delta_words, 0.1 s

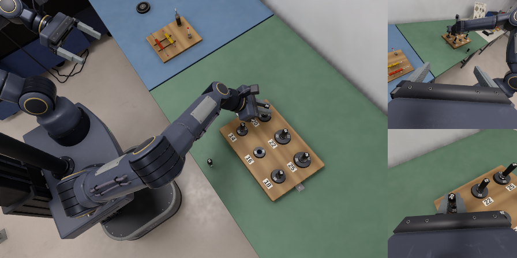R 141 839 403, 76 64 8, 11 0 -99, 15. L -414 615 541, 82 49 -30, -22 -22 -95, 110. Base. Camera 925, -12 92 37, 99 13 0

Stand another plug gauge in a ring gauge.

R down 10 close 15 L right 0 B500500500
